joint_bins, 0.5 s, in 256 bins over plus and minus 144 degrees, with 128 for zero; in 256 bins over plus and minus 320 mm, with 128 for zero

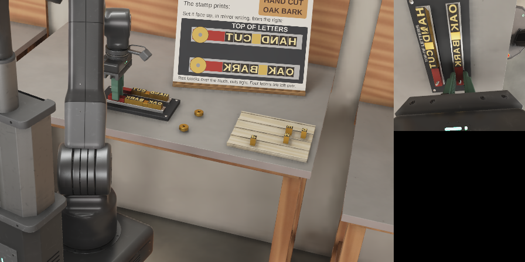R joints -34 32 89 0 59 111, 489 206 889, 0 0 -100, -97 -22 0, 17. Torso joints 368. Camera -920 -749 1800, 77 38 -52, 48 -88 7

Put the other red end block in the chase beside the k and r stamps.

128 128 128 128 128 128 75 128
